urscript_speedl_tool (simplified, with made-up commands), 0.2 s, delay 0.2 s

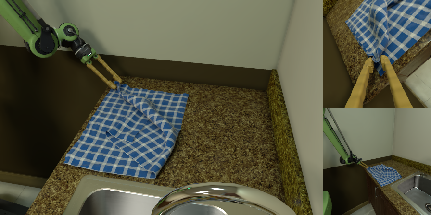R -183 619 1010, 68 70 -21, -59 36 -72, 16. Camera 1555, 0 59 81, 100 0 0

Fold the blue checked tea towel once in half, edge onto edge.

speedl(in_tool([0.021, -0.002, -0.053, 0.00, 0.00, 0.00]), a=5)
rq_move(174)
